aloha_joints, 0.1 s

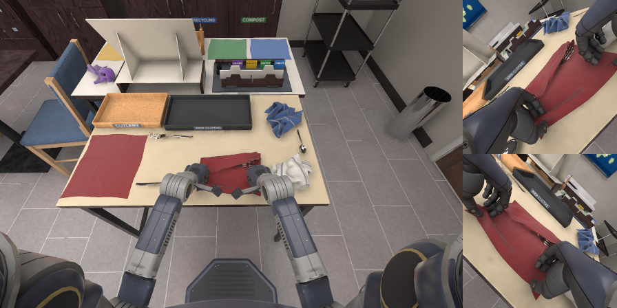R joints 32 -8 -47 99 -7 -57 3, 421 -80 15, 0 0 -100, 98 21 0, 22, tips 15 27 125, 21 64 126, 4 64 125, -12 64 122, -28 65 109. L joints -10 -5 -4 99 -2 -56 4, 431 106 13, 1 0 -100, -98 20 -1, 13, tips 16 -35 122, 21 -62 124, 4 -64 124, -13 -62 122, -28 -64 109. Torso joints 707. Base. Head 0 56. Camera 101 0 707, 56 0 -83, 0 -100 0
[-0.180, -0.093, -0.078, 1.726, -0.043, -0.982, 0.065, 0.13, 0.016, -0.035, 0.122, 0.021, -0.062, 0.124, 0.004, -0.064, 0.124, -0.013, -0.062, 0.122, -0.028, -0.064, 0.109, 0.555, -0.139, -0.822, 1.733, -0.128, -0.994, 0.047, 0.23, 0.015, 0.027, 0.125, 0.021, 0.064, 0.126, 0.004, 0.064, 0.125, -0.012, 0.064, 0.122, -0.028, 0.065, 0.109, 0.707, 0.000, 0.000, 0.000, 0.000, 0.979]

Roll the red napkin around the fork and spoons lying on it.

[-0.180, -0.083, -0.078, 1.705, -0.042, -0.982, 0.064, 0.11, 0.016, -0.037, 0.122, 0.021, -0.062, 0.124, 0.004, -0.064, 0.124, -0.013, -0.061, 0.122, -0.028, -0.063, 0.109, 0.553, -0.127, -0.829, 1.716, -0.127, -0.986, 0.059, 0.11, 0.015, 0.034, 0.124, 0.021, 0.058, 0.126, 0.004, 0.059, 0.125, -0.012, 0.059, 0.122, -0.028, 0.061, 0.109, 0.707, 0.000, 0.000, 0.000, -0.001, 0.979]
